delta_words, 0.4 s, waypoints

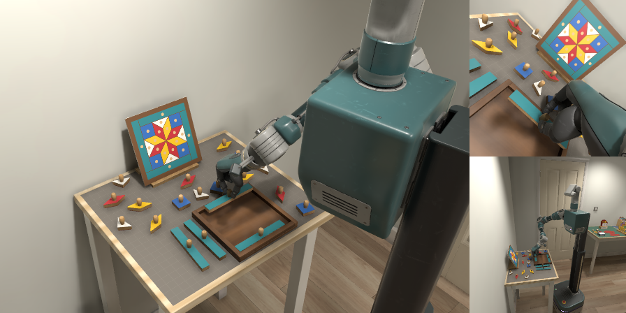R 13 872 992, -1 100 -1, -77 0 64, 3, tips 15 32 124, 16 56 126, 7 44 65, -10 42 58, -21 41 52. Camera 923, 2 61 80, 100 -3 0

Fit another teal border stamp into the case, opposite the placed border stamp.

R right 1 down 12 away 4 close 3t501507498i501493498m500500500r500500500l500500501
